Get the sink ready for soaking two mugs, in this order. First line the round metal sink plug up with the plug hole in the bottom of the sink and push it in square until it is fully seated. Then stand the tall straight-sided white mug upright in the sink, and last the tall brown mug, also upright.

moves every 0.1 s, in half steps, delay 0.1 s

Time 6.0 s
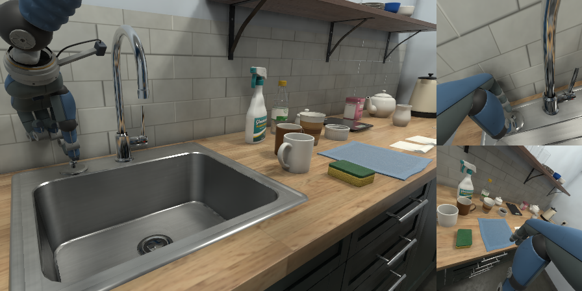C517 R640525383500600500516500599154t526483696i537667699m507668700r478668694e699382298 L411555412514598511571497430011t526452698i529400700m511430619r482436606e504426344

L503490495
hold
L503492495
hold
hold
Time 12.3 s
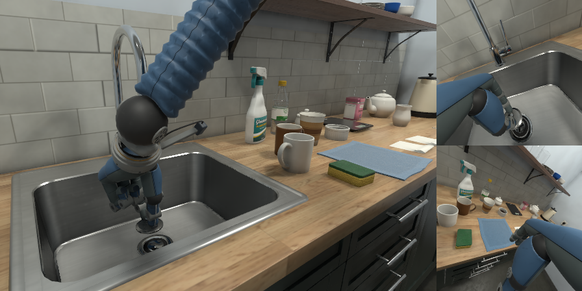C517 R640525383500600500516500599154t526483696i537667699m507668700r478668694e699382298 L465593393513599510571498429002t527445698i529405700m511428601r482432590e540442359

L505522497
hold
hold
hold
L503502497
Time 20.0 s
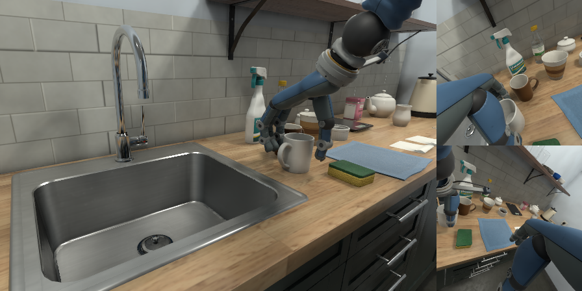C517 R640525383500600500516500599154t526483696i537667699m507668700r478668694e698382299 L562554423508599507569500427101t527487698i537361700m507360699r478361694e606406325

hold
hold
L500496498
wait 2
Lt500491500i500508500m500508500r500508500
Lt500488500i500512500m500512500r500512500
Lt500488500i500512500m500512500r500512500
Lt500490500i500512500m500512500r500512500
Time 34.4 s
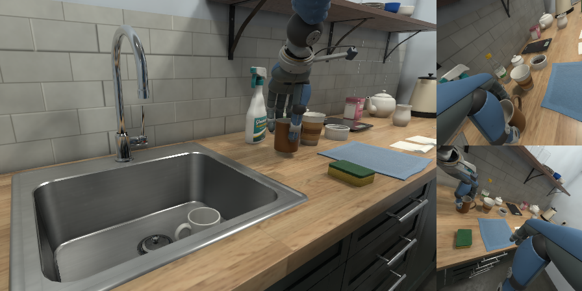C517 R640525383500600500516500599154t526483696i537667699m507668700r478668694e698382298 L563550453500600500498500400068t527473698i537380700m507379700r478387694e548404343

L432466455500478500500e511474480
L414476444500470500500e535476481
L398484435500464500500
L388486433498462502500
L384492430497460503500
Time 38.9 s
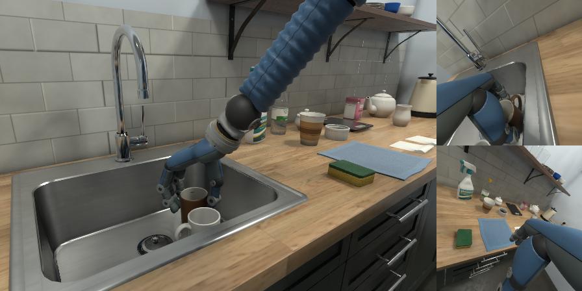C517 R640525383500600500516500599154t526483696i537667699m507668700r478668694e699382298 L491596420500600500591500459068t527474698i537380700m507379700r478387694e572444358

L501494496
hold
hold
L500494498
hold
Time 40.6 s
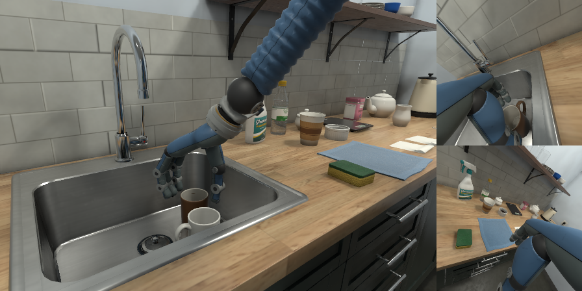C517 R640525383500600500516500599154t526483696i537667699m507668700r478668694e699382298 L491584419500600501591501459099t527488698i537363700m507363700r478364694e573436355

L531376462498498500500r500498500
L541382454
L545388454
L544402458e493408445
L536420465
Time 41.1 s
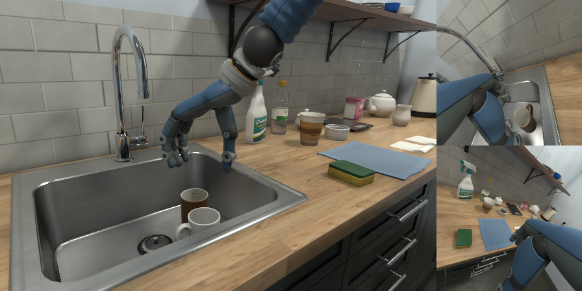C517 R640525383500600499516501599154t526483696i537667699m507668700r478668694e699382299 L497561412499600502591502459100t527488698i537362700m507362700r478361694e578412344

L526444473497502497500
L516464483
L510480490
L505490495
hold
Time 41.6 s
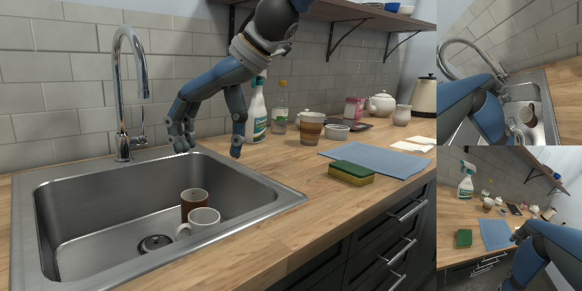C517 R640525383500600500516500599154t526483696i537667699m507668700r478668694e698382299 L502549407499600501591501459100t527488698i537362700m507362700r478361694e579400335

hold
hold
hold
hold
hold
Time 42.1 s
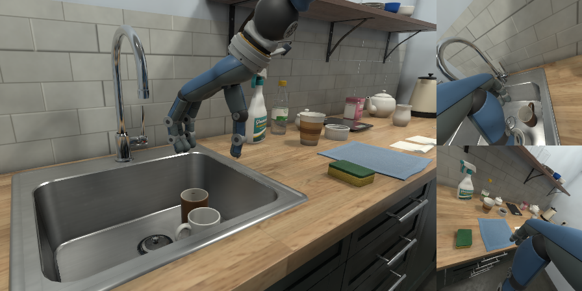C517 R640525383500600500516500599154t526483696i537667699m507668700r478668694e698382299 L502549407500600500591500459100t527488698i537362700m507362700r478361694e578399335

hold
hold
hold
hold
hold
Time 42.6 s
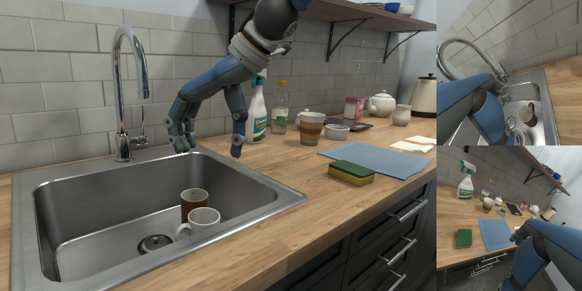C517 R640525383500600500516500599154t526483696i537667699m507668700r478668694e698382299 L502549407500600500591500459100t527488698i537362700m507362700r478361694e578399335

done
